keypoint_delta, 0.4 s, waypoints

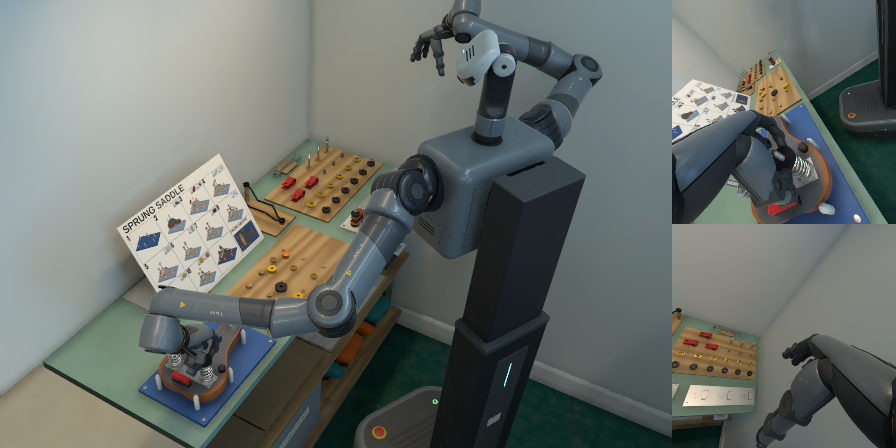R 298 787 1777, 0 100 0, -54 0 84, 96, tips 17 -13 122, 29 106 123, 6 107 125, -18 107 121. L -268 1174 969, 2 100 0, -35 1 -93, 16, tips 17 -24 108, 26 -67 109, 6 -45 63, -14 -43 56. Base. Camera 1287, 2 62 79, 100 -3 0

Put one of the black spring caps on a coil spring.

R501500500 L500504500498500496501500504t500502500i500499500m500500500r500500500 B500500500
